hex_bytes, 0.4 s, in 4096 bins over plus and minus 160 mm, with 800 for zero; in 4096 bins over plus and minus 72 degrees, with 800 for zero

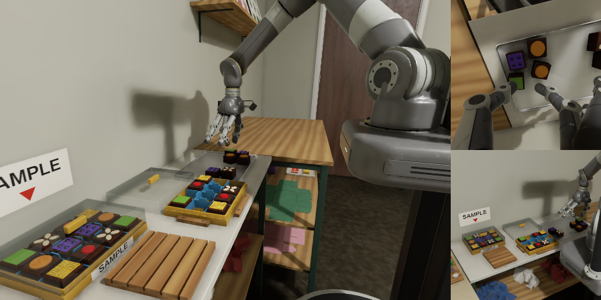R 23 248 1006, -2 100 -3, -54 -4 -84, 34, tips 0 -29 176, 30 125 157, 0 28 178, -30 125 157. Camera 336, 0 28 96, 100 0 0

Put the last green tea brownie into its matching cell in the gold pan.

77B71390F80380875FA8E80080080080080080080080C7FF800800800
